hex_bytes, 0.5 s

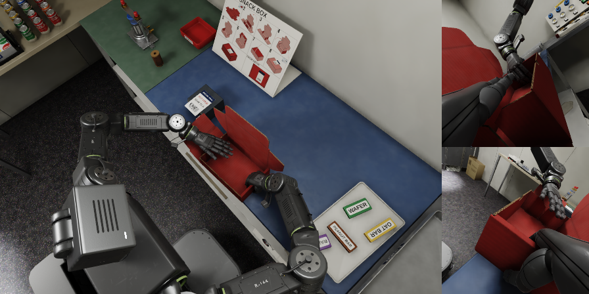R -12 1112 349, -14 99 -9, -73 -4 69, 5, tips 14 30 104, 18 48 105, 3 48 105, -10 51 101, -24 47 92. L -160 1093 492, 33 91 -27, -84 41 36, 25, tips 47 -87 63, 22 -120 81, 4 -129 86, -15 -122 82, -34 -102 74. Base. Camera 1979, -11 90 43, 99 12 0

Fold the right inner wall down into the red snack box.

800800800800800800FFF8017E48127FC8108088008008008008008008008008007FF7FF7F0800800800AF87E97FE7FE8008008008008008008008008007F77E67F2800800800
